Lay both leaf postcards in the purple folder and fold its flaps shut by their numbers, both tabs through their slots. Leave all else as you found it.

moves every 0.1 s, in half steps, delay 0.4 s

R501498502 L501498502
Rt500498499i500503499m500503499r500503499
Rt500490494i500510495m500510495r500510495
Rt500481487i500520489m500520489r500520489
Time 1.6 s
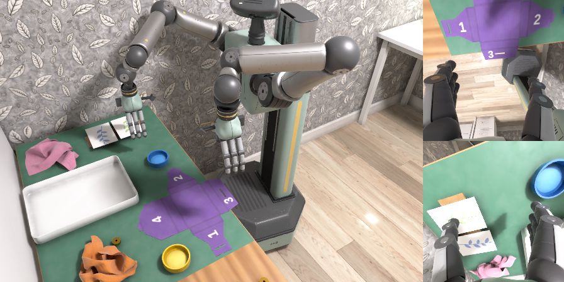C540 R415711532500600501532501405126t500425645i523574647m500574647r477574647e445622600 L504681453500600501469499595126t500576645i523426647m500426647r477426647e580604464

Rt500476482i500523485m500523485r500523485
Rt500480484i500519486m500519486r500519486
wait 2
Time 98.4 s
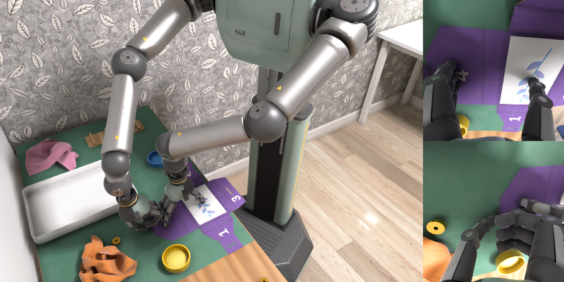C540 R439730420517598510584480551000t500501645i523511608m500511608r477511608e437613472 L468732439504600502586496551126t500576645i523426647m500426647r477426647e527624418

hold
R503502503497500503500
R507504504495500506500
R508502506496500507500
R508500506496500507500
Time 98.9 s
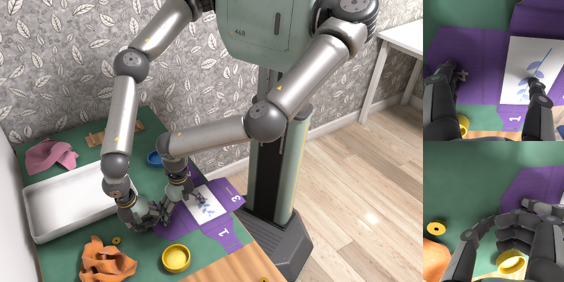C540 R438731420517598511584479551000t500500645i523511608m500511608r477511608e438614471 L468732439504600503586496551126t500575645i523426647m500426647r477426646e527624418

R509496505496500505500
R509494505
R509492505
R509492505 Lm500501500r500500501
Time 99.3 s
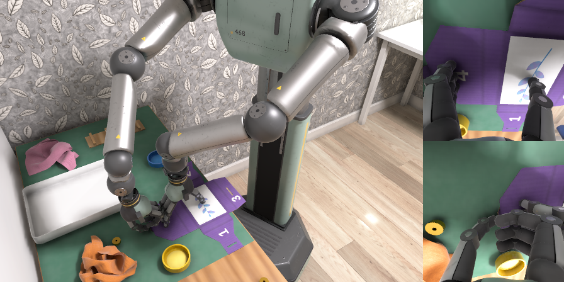C540 R439731421513599509585484551000t500500645i523511608m500511608r477511608e435613473 L468732439504600502586496551126t500575645i523426647m500426647r477426647e527624418

R508496506 Li500502501
R508498506
hold
R504500501 Lr500501500
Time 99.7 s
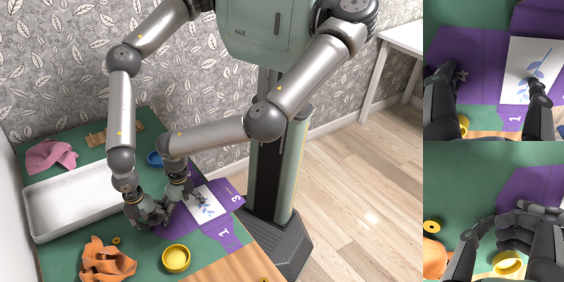C540 R441730422512599507585486551000t500500645i523511608m500511608r477511608e432612475 L468732439504600502586496551126t500575645i523426647m500426647r477426647e527624418

R504500501m500501500 Li500503501
Rt500501500
Ri500499500 Lr500501500
hold
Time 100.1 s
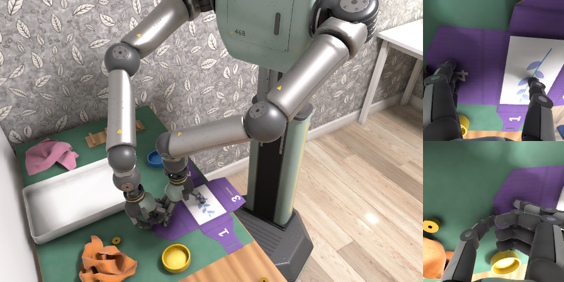C540 R442730423512599507585486551000t500500645i523511608m500511608r477511608e431612476 L468732439504600502586496551126t500575645i523426647m500426646r477426647e527624418

R506502502
R509504505
R509506505
R509508505 Lt500501500m500502501
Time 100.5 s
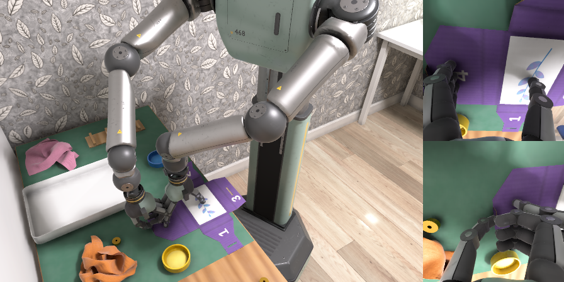C540 R442730423512599507585486551000t500500645i523511608m500511608r477511608e431612476 L468732439504600502586496551126t500575645i523426646m500426646r477426647e527624417

R509510505i500501500
R507512504 Li500504502r500502501
R507512504 Lt500499500m500503501
R506512505m500500499 Li500505502
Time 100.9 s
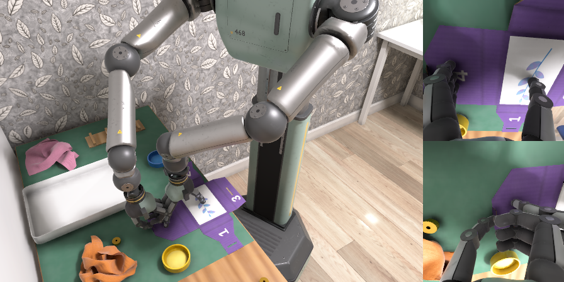C540 R442730423513599507585485551000t500500645i523511608m500511608r477511608e431612476 L468732439503600502586496551126t500575645i523425646m500425646r477425646e527624417

R505512504 Lr500503501
hold
Li500506502m500504501
Lt500498501r500504501
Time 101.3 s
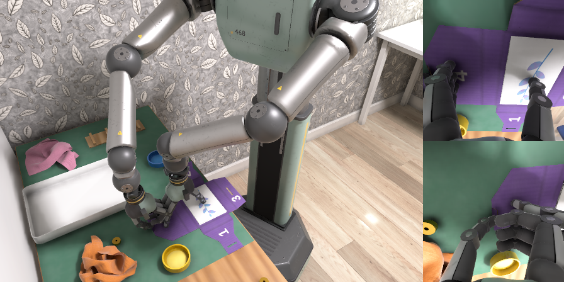C540 R442731423514599508585484551000t500501645i523511608m500512608r477511608e432612476 L468732440503600502586496551126t500576645i523425646m500425646r477425646e527624417

R506508505t500499500i500499500
R506504505m500499500 L506502499
R505502504 L507496501i500506502m500504502
R505502504t500499501 L510492503i500506502m500504502
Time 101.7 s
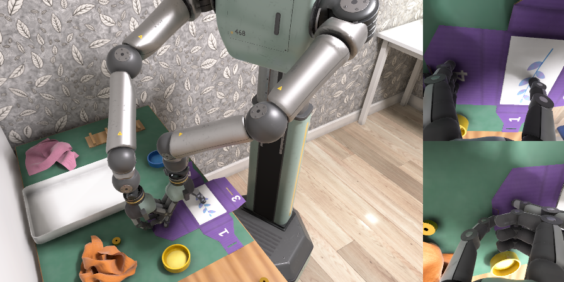C540 R442731423514599508585484551000t500501645i523512608m500512608r477511608e432613475 L468732439503600502586496551126t500577644i523425646m500425646r477425646e527624417

L516488508i500506502
Rm500500501r500500501 L524486515t500501500
L535486524t500501500i500500501m500500499
Rr500499500 L554486535500498500500i500496499m500498499r500498500e527502473
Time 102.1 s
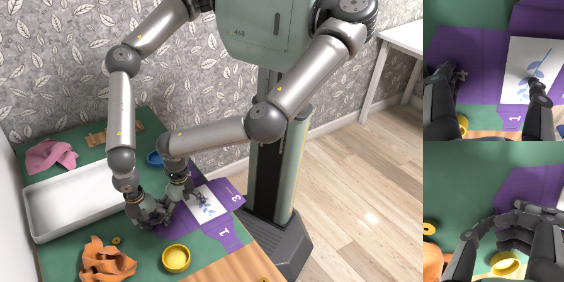C540 R442731423514599508585484551000t500500645i523511608m500511608r477511608e432612476 L469732440504600503586495551126t500575645i523426647m500426647r477427647e527624417

R504500501t500501499r500500499 L571488546m500497499
L584492552499500502500r500498499
R503502503 L592498558i500498499
R502502501 L583506554500500503500
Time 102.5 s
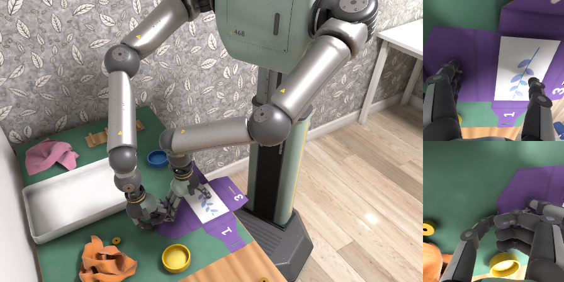C540 R443731423512599507585486551000t500499646i523511608m500511608r477511609e431612476 L474729444506600503586493551126t500576645i523430648m500429648r477429647e529624415

R502502501 L568514546r500499500e529520493
R502502501 L541520526
L512520507
R499494502 L502512501
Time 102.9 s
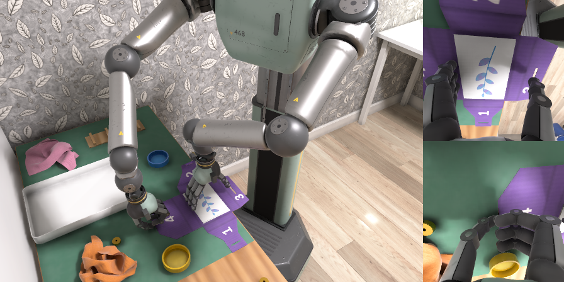C540 R443732423512599507585486551000t500500645i523511608m500511609r477511608e431613476 L492728455505600502586495552126t500576645i523427647m500426647r477427647e539627409

R496488499t500499501 L500506500
R491488495501500498500
R490492494503500497500 Li500501500r500501500
R490496494503500497500
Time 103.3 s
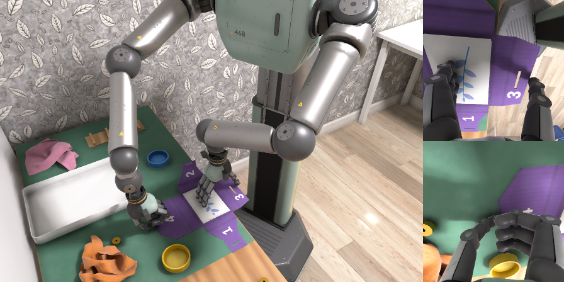C540 R443732423512599507585486551000t500501644i523511608m500511609r477511608e432613476 L499731459504600502586496552126t500576645i523426646m500426647r477425646e543631408

R490498494501500496500
R490500497502500494500
R493500496 Li500501501r500501501
R494502498503500497500 Lm500501500
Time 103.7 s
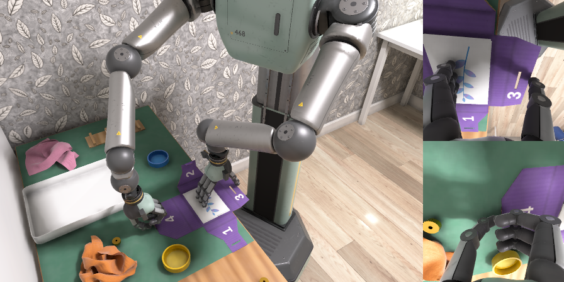C540 R441730422514599508584484551000t500500645i523511608m500511609r477511608e432612475 L499731459503600502585497552126t500576645i523426646m500426647r477425646e543631408

R496502499503500497500
Lr500502501
hold
R503500503
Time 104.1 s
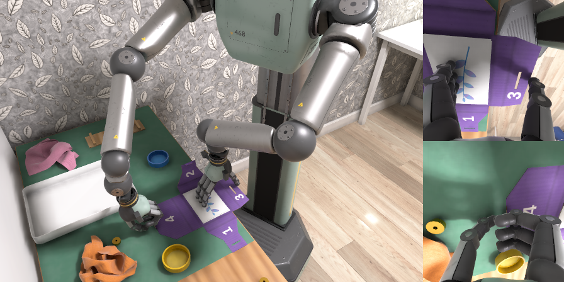C540 R439730420517598510584481551000t500500645i523511608m500511609r477511608e435613473 L499731459503600502585497552126t500576645i523426646m500426647r477425646e543631408

hold
L500502500
R500496503 L498488499
R496496505 L492478494
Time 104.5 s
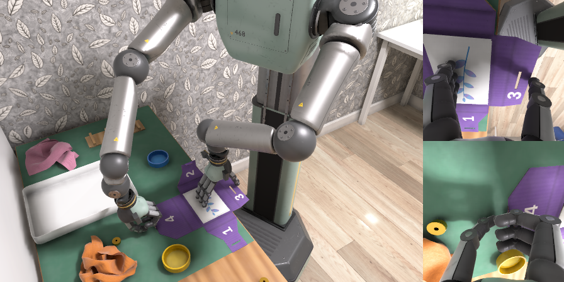C540 R438731420518598511584479551000t500500645i523511608m500511609r477511608e438614471 L499731459503600502586497552126t500576645i523426647m500426646r477426647e543631408

R493496505499500502500 L473480480r500501500
R495494506 L452488467501500496500r500499500
R494494508499500502500 L439492457r500499499
R492494506 L438494453501500498500i500499499
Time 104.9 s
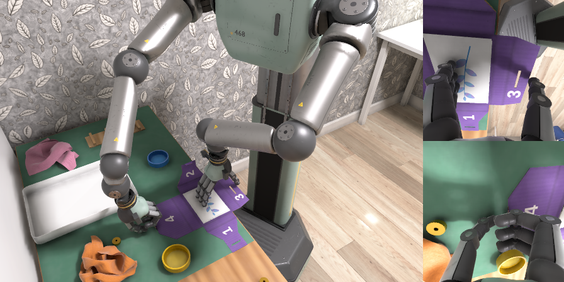C540 R438731420518598511584479551000t500500645i523511608m500511609r477511608e438614471 L498730459503600502586496552126t500576645i523426647m500426646r477427647e543631408

R493494505499500502500 L436496452501500498500
R493494505 L439498454e461478519
R494496508500500503500 L451506465e465484520
R496496507 L468514476500500500500
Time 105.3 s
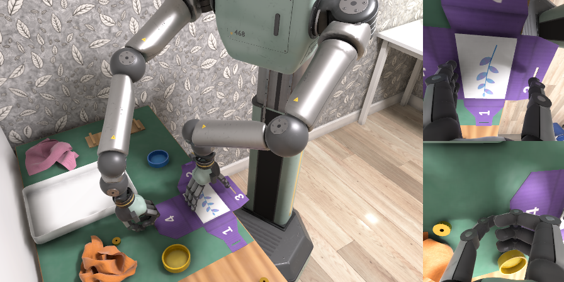C540 R436730421517598510584480551000t500500645i523511608m500511609r477511608e436613473 L488728451506600503585494552126t500576645i523427647m500426646r477427647e538627409

R499500504499500502500 L488522490
R500502503 L497524497
R502504504 L492516501
R502502501 L485508503i500501501
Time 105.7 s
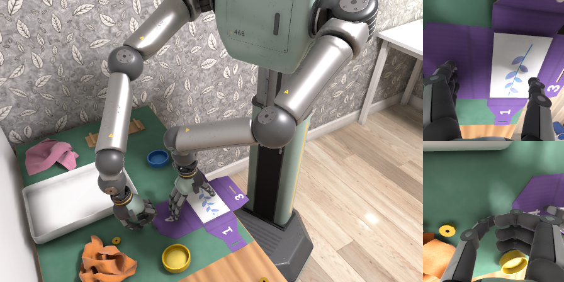C540 R434730422516598510584481551000t500500645i523511608m500511609r477511608e434613474 L476729443507600504585492552126t500576645i523426646m500426646r477426646e531623412

L477508502
L476506504m500500501
R500500503 L476506504
L481506505r500500501
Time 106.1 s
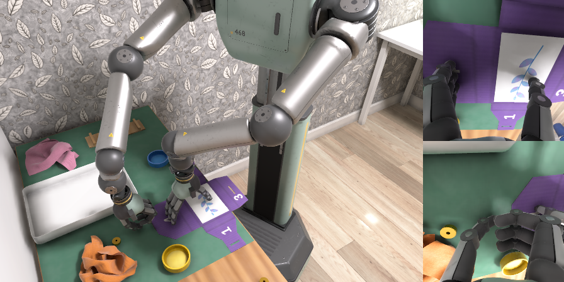C540 R434730422515598509584482551000t500500645i523511608m500511609r477511608e434613474 L473732442506600503585494552126t500576645i523426646m500426646r477426646e530625415

L495508503
L506512502m500501500
Li500502501
L509510502
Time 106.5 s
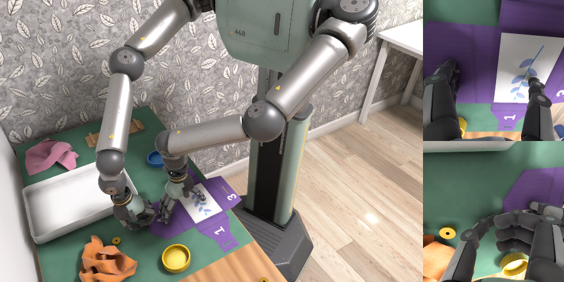C540 R434731422515598509584482551000t500500645i523511608m500511609r477511608e434613474 L468732442505600503585494552126t500576645i523425646m500425647r477426646e526624419

Li500503501
Lt500499500m500503501
Li500504502r500502501
R503500505497500503500 Lr500503501
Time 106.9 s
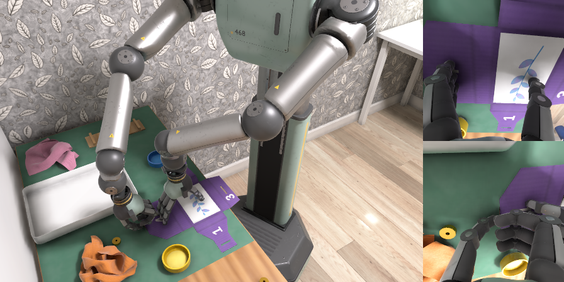C540 R434731422515598509584482551000t500500645i523511608m500511609r477511608e434613474 L467732442504600503585495552126t500576645i523424646m500425646r477425647e525624420

R505500507 Li500505502
R508498506497498503500 Lm500503501
R510494506499498504500 Lm500504501
R510492506 Lr500503500
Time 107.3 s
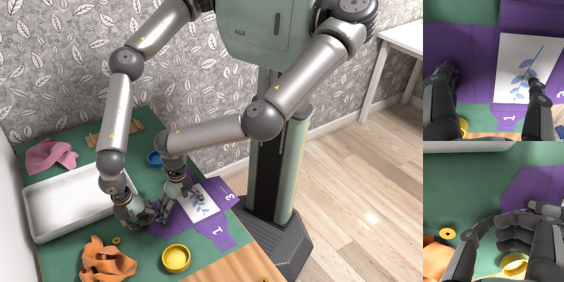C540 R434731422515598509584482551000t500500645i523511608m500511609r477511608e434613474 L467732442504600502585495552126t500576645i523424646m500425646r477425646e525624419

R510492506499500502500 Li500506502m500504502r500503501
R509496505t500501499 Lt500499500
R509498505 Lr500503501
R509500505 Lr500504501
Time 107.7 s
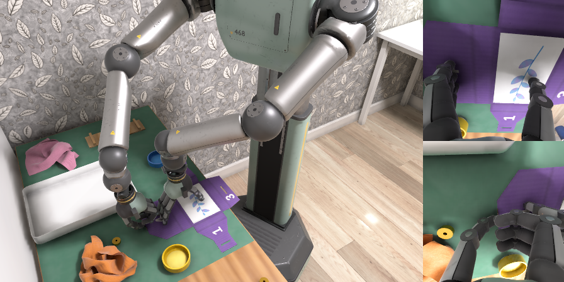C540 R435731424512599508584486552000t500499646i523511608m500511609r477511608e431612476 L467732442504600502585495552126t500576645i523425646m500425646r477425646e525624419

R509502505 Li500506502
R507504504 Lt500499501
R507504504
R505506504 Lr500503502
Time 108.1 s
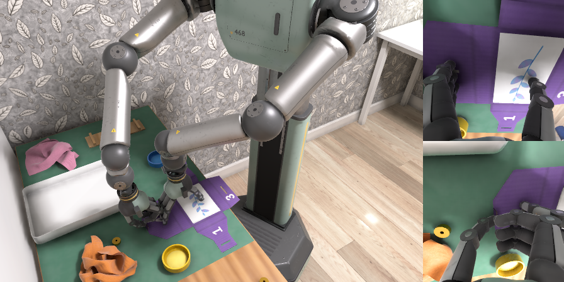C540 R437730424512599507584486552000t500500645i523511608m500511609r477511608e429612478 L467732442504600503585496552126t500576645i523425646m500425646r477426646e525624419

R502506501t500501500 Lm500504502
R500504500 Li500506503
R502504501 L509510502
Rt500499501
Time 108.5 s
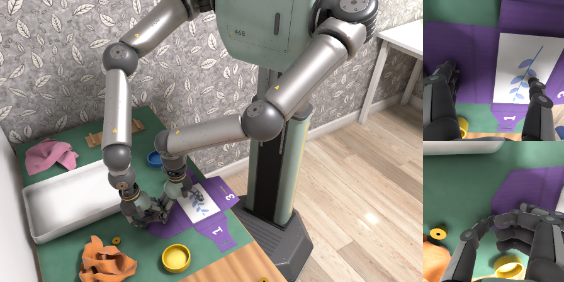C540 R438731425512599507584486552000t500500645i523511608m500511609r477511608e429612478 L467732442504600503585496552126t500576645i523426646m500426646r477426646e525624419

Li500507502
R500498500
R498492499t500498502
R493490496501500498500t500498502 Lm500504501
R490490494503500497500t500498501
R488494493503500497500
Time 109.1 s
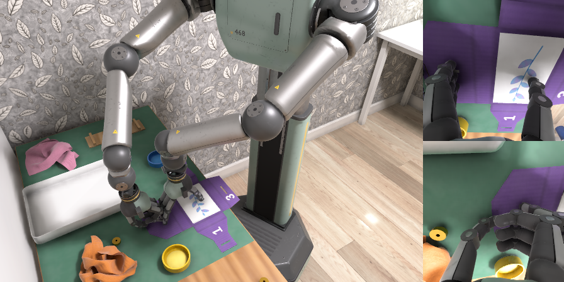C540 R437732425512599507584486552000t500502644i523511608m500511609r477511608e430613478 L467732442504600503585496552126t500575645i523426647m500426647r477426647e525624419

R488498493503500497500t500500499 Lt500499500
R491500495504500495500
R493500496 Lr500503501
R495500496501500496500
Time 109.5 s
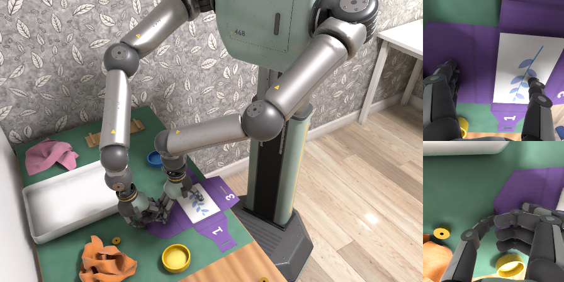C540 R436730424513599508584484552000t500500646i523511608m500511609r477511608e431612477 L467732442504600502585496552126t500576645i523426646m500426647r477426647e525624419

R497502500501500496500 Li500506503
R500500500
hold
hold
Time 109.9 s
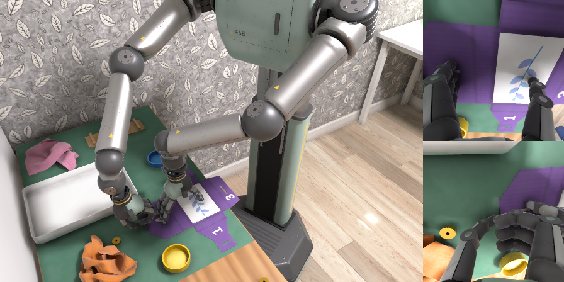C540 R434730422516598510583481552000t500500645i523511608m500511609r477511608e435613473 L467732442504600502585496552126t500575645i523426646m500426646r477426647e525624419

Lt500500501
Lt500500501i500506502
Lt500499500
R502498504 Lt500499500
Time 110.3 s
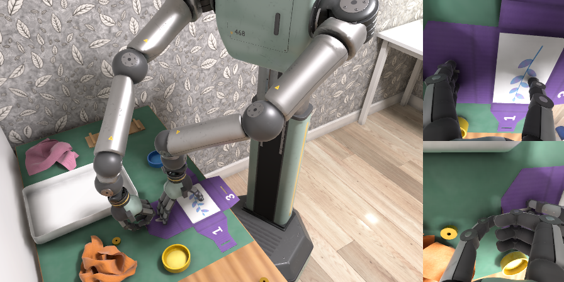C540 R433731422518598511583479552000t500500645i523511608m500511609r477511608e437614472 L467732442503600503585496552126t500575645i523426647m500426647r477426647e525624419

hold
hold
hold
L510496503
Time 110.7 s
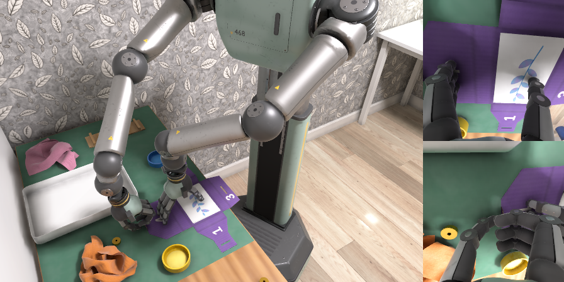C540 R433731422518598511583479552000t500500645i523511608m500511609r477511608e437614472 L467732442503600503585496552126t500576645i523426647m500426647r477426647e525624419

R503500503 L513482506
R503502503 L528478516r500502500
R505500504 L550480531i500499500m500498500r500499500
R507498504 L570488541500498500500i500496498m500497499r500497499e537508468
L581494547i500495498e541512469
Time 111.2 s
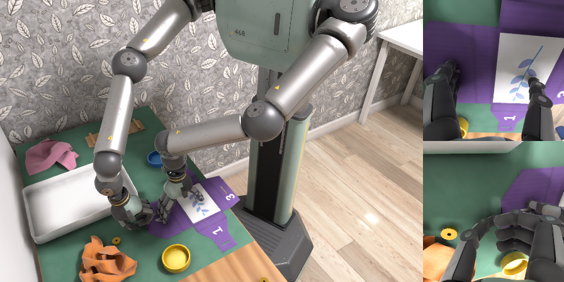C540 R433731422518598511583479552000t500500645i523511608m500511609r477511608e436614473 L467732442504600503585495552126t500576645i523427647m500427647r477427647e525624419

L583498551499500502500e542518475
L583502551e541522482
L572506545t500501500e535520490
L557512535500500500500e527518496
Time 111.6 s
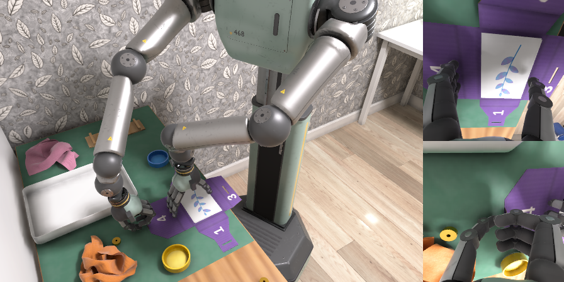C540 R433731422518598511583479552000t500500645i523511608m500511609r477511608e436614473 L476728448506600503585493552126t500575645i523429648m500427647r477427647e531625414

L530516520e516514500
L512520507e506510502
L503514500
R500498503 L501508498500500500500
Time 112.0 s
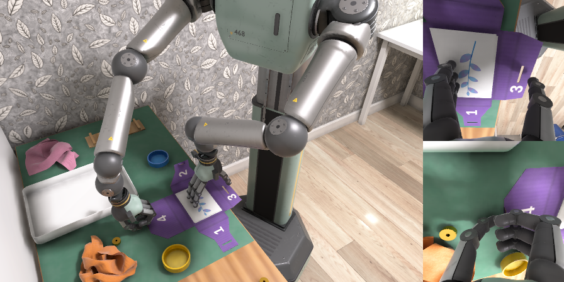C540 R433731422518598511583479552000t500500645i523511608m500511609r477511608e437614473 L493728458505600502585495552126t500575645i523426647m500426647r477426647e539629410

L501506498
hold
R503500503 Li500501500
R509504508 Lr500501500
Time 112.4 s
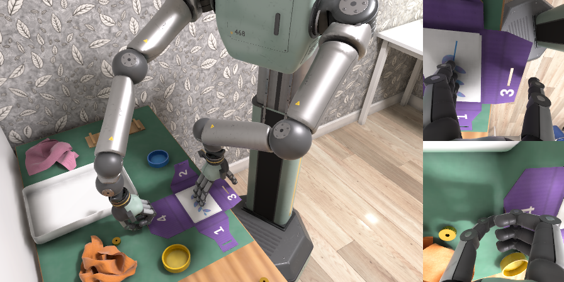C540 R433731422518598511583479552000t500500645i523511608m500511609r477511608e437615472 L497731460504600502585496552126t500576645i523425646m500426646r477425646e541631410

R517506511
R518504513 Li500501501
R520502514 Lr500501501
R518502513t500499501
